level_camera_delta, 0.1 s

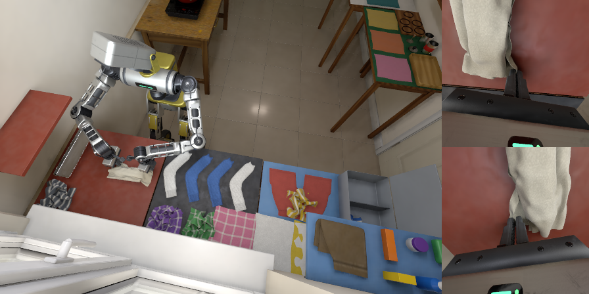R -577 1185 465, 0 100 0, -17 0 -99, 6. L -380 1183 434, 0 100 0, 30 0 96, 2. Base. Camera 1980, 2 90 44, 100 -2 0

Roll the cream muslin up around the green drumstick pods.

R493491503500501497494 L503492499500500502503 B500500500
